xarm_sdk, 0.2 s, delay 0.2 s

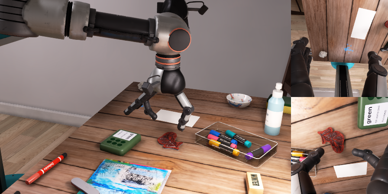R 709 -132 802, -1 0 -100, -98 20 1, 59, tips 0 -44 142, 23 103 129, 0 33 133, -23 103 129. L 658 110 936, 0 0 -100, 0 -100 0, 126, tips 0 76 145, 23 -74 147, 0 -74 147, -23 -74 147. Camera 933 -915 1193, -31 88 -37, 94 34 1
right.set_servo_cartesian([709.0, -131.7, 802.3, 179.6, 0.1, -101.4])
right.set_gripper_position(400)
right.move_thumb(0.0, -43.7, 142.3)
right.move_index(23.0, 102.7, 129.2)
right.move_middle(0.0, 33.3, 133.0)
right.move_ring(-23.0, 102.6, 129.3)
left.set_servo_cartesian([657.7, 109.6, 936.4, -180.0, 0.0, 0.0])
left.set_gripper_position(850)
left.move_thumb(0.0, 75.8, 144.9)
left.move_index(23.0, -74.1, 146.5)
left.move_middle(0.0, -74.1, 146.5)
left.move_ring(-23.0, -74.1, 146.5)

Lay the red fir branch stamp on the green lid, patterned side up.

right.set_servo_cartesian([719.4, -124.5, 792.8, 180.1, 0.2, -101.7])
right.set_gripper_position(332)
right.move_thumb(0.0, -35.4, 131.0)
right.move_index(23.0, 102.7, 129.3)
right.move_middle(0.0, 31.5, 130.4)
right.move_ring(-23.0, 102.7, 129.1)
left.set_servo_cartesian([657.6, 109.5, 936.5, -180.0, 0.0, 0.0])
